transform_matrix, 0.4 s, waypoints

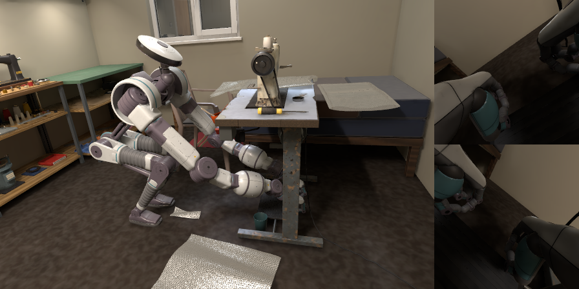R 949 62 55, 14 1 -99, 97 21 14, 0, tips 20 50 130, 29 65 135, 9 54 85. L 948 241 55, 14 1 -99, -99 -1 -14, 0, tips 21 -48 130, 29 -65 134, 9 -56 78. Base. Camera 953 -1390 1132, -28 88 -39, 96 27 -8
right matrix: -0.209 0.967 0.145 0.949 0.978 0.210 0.010 0.062 -0.021 0.144 -0.989 0.055; gripper: 0.000; thumb: 0.020 0.050 0.130; index: 0.029 0.065 0.135; middle: 0.009 0.054 0.085
left matrix: 0.008 -0.990 0.140 0.948 -1.000 -0.007 0.008 0.241 -0.007 -0.140 -0.990 0.055; gripper: 0.000; thumb: 0.021 -0.048 0.130; index: 0.029 -0.065 0.134; middle: 0.009 -0.056 0.078
base: 0.000 0.000 0.000

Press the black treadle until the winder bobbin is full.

right matrix: -0.190 0.966 0.174 0.946 0.982 0.187 0.031 0.054 -0.003 0.176 -0.984 0.027; thumb: 0.023 0.049 0.132; index: 0.029 0.063 0.135
left matrix: 0.009 -0.986 0.166 0.944 -1.000 -0.008 0.007 0.244 -0.006 -0.166 -0.986 0.030; thumb: 0.025 -0.058 0.127; index: 0.030 -0.056 0.129; middle: 0.009 -0.055 0.083
base: 0.000 0.000 0.001
